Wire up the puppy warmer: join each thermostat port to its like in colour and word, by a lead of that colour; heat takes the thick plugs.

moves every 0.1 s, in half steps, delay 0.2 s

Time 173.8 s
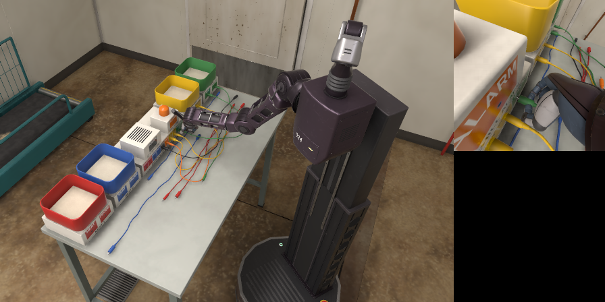C545 R455810595453588498541524588002t513528590i515547592m505538552r491536547l482535542e525748545

R494496498
R496498498
R496498498
R496498498
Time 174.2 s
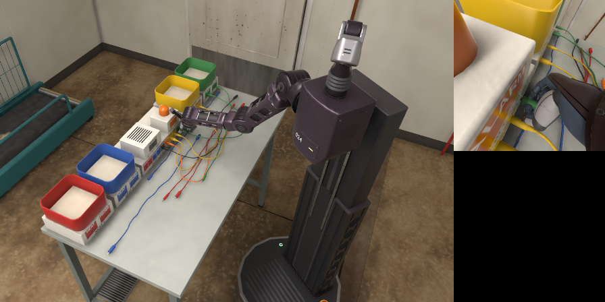C545 R455810595453588498541524588002t513528590i516547592m505538552r491536547l482535542e525748545

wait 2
R497498497t503510496i502490494
R499498497t499500500i500499500
Rt500498500i500502500
R502500496t500496500i500503500
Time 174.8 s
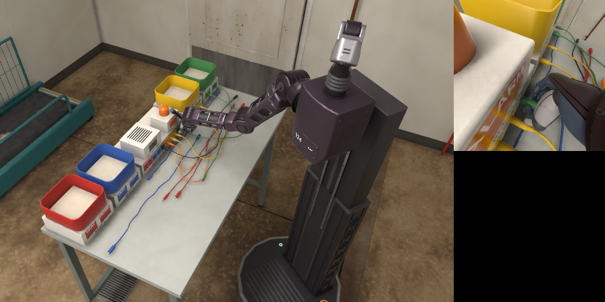C545 R455810595452588498541524588004t513527590i515548592m505538552r491536547l482535542e525748545

R509498495499500497500t501495500i500507499m500499502r500500501l500500501
R517498490498498495500t501494501i499507499m500499505r500497503l501498504
R522498489498498495500t501495501i499504500r500499504l500499503
R522498489498498495500t501498500m500500505r500498504l501498505
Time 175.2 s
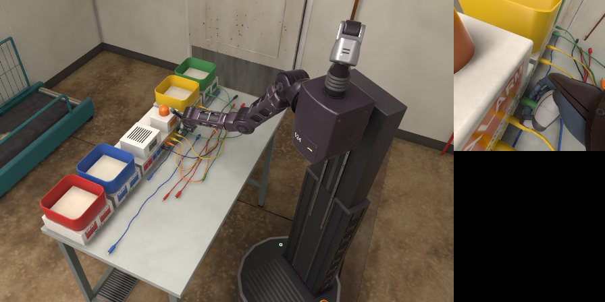C545 R457810594454589497541524588013t514521590i515556591m505537556r491534549l482534545e527749545

R514498493498500495500t501502500i500499500m500500505r500500505
R506498496499500497500t500504500m500500504l501499503
Rt500503500m500500503r500500502
Rr500500502l500500501
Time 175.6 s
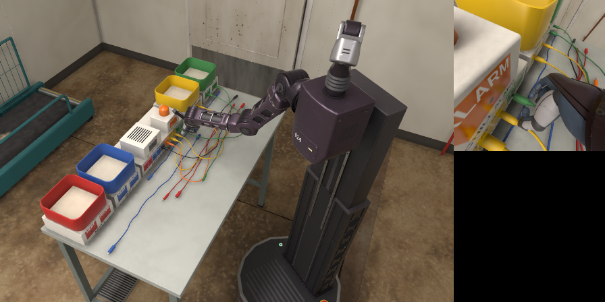C545 R459810594456590496541524588011t514523591i514555591m505537561r491534554l482532549e529750545

hold
Rr500500501
R503500497t500504500i500495500
R504500495
R507500494t500504500i500495500
Ri500495500
